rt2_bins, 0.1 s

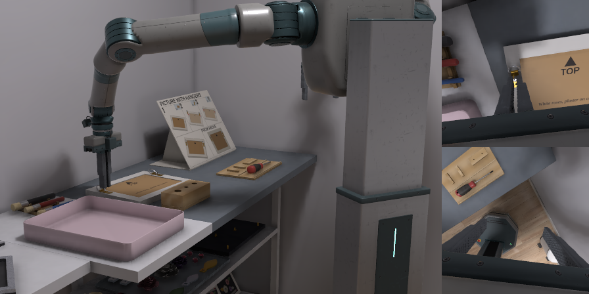R 489 -180 296, 0 0 -100, 0 -100 0, 128. L 467 660 49, -1 0 -100, 55 -84 0, 7. Base. Camera -1403 1071 580, 89 -40 -21, -40 -91 0

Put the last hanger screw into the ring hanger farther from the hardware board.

0 128 128 128 128 128 128 0 127 128 127 128 128 128 254 128 128 128
